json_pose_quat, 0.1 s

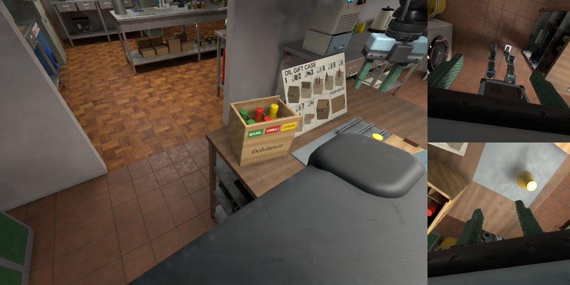R 260 -673 1194, 0 -1 -100, -77 -64 0, 53. L 414 122 1383, 0 0 -100, 0 -100 0, 110. Base. Head -33 44. Camera 93 -45 1438, 60 -39 -69, -54 -84 0
{"right": {"position": [0.260, -0.673, 1.194], "rotation": [0.003, 0.905, -0.426, 0.000], "gripper": 0.053}, "left": {"position": [0.414, 0.122, 1.383], "rotation": [0.000, 1.000, 0.000, 0.000], "gripper": 0.110}, "base": [0.000, 0.000, 0.000], "head": [-0.575, 0.768]}

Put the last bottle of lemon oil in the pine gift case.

{"right": {"position": [0.213, -0.695, 1.189], "rotation": [0.004, 0.912, -0.410, -0.003], "gripper": 0.055}, "head": [-0.572, 0.766]}
